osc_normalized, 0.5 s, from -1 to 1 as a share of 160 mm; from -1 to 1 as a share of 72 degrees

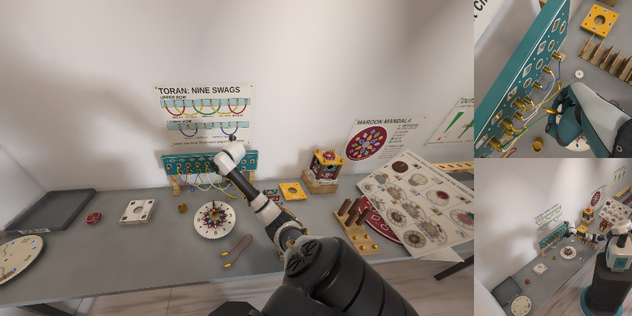R 525 -421 197, 67 35 -65, -31 -67 -68, 2, tips 17 34 106, 18 57 108, 7 45 63, -10 43 56, -22 42 51. Base. Head -45 35. Camera 56 -67 717, 58 -58 -58, -71 -71 0

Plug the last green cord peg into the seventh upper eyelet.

[0.067, -0.198, 0.053, 0.030, 0.008, -0.120, 1.00, 0.000, 0.000, 0.000, 0.000, 0.000, 0.000, 0.000, 0.000, 0.000, 0.000, 0.000, 0.000, 0.000, 0.000, 0.000, 0.000, 0.000, 0.000, 0.000, 0.000]
